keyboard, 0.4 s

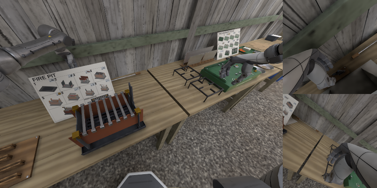R 419 299 389, 0 100 0, -32 0 95, 40, tips 14 23 134, 25 79 136, 7 79 135, -12 79 132. L -464 393 614, 15 94 -31, 40 -35 -85, 30, tips 15 -28 134, 25 -74 135, 6 -74 135, -11 -75 131. Base. Camera 598, 0 72 69, 100 0 0

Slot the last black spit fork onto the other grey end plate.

R> x1 L> a1 f16 s1 x1
